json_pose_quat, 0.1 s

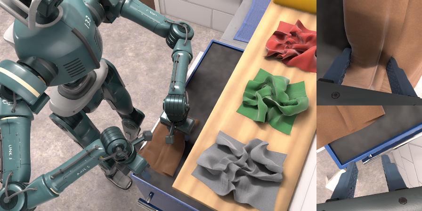R 444 -220 470, 26 -1 -96, 95 -18 26, 40. L 467 -17 403, 0 0 -100, -100 1 0, 57. Base. Camera 736 -403 1417, -34 39 -86, 86 49 -12
{"right": {"position": [0.444, -0.220, 0.470], "rotation": [0.090, 0.761, 0.635, 0.098], "gripper": 0.040}, "left": {"position": [0.467, -0.017, 0.403], "rotation": [0.002, -0.704, 0.710, 0.001], "gripper": 0.057}, "base": [0.000, 0.000, 0.000]}

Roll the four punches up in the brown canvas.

{"left": {"gripper": 0.053}}
